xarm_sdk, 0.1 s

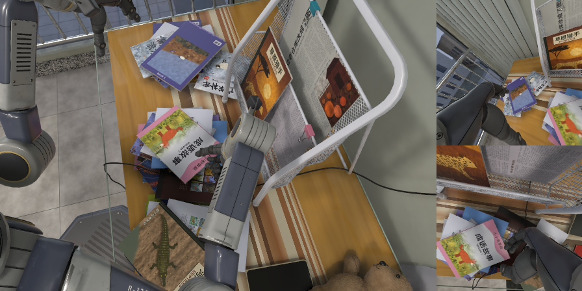R 436 -282 145, -23 80 -55, 13 -54 -83, 30, tips 14 24 124, 24 69 126, 6 70 126, -10 40 66, -22 40 59. L 519 -22 367, 0 0 -100, -100 0 0, 96, tips 15 12 123, 21 -106 124, 4 -106 125, -13 -107 122, -28 -104 102. Camera 216 -481 851, 34 25 -91, 52 -85 -4
right.set_servo_cartesian([436.0, -281.6, 145.4, -123.4, 1.0, 15.1])
right.set_gripper_position(265)
right.move_thumb(14.4, 24.4, 124.3)
right.move_index(24.0, 69.2, 125.8)
right.move_middle(6.5, 69.5, 125.5)
right.move_ring(-10.3, 40.2, 65.6)
right.move_little(-21.8, 39.5, 59.2)
left.set_servo_cartesian([519.1, -21.7, 367.5, 179.9, 0.1, -90.0])
left.set_gripper_position(850)
left.move_thumb(15.1, 12.0, 123.1)
left.move_index(21.1, -105.7, 124.2)
left.move_middle(4.0, -106.2, 125.3)
left.move_ring(-12.5, -106.9, 121.5)
left.move_little(-28.1, -104.4, 102.2)

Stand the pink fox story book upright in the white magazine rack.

right.set_servo_cartesian([415.1, -284.6, 109.9, -117.9, 3.2, 13.3])
right.set_gripper_position(267)
right.move_thumb(14.6, 24.0, 125.1)
right.move_middle(6.4, 69.6, 125.5)
right.move_ring(-10.4, 40.3, 65.3)
right.move_little(-21.6, 39.5, 59.3)
left.set_servo_cartesian([519.0, -21.5, 367.2, 179.9, 0.0, -90.0])
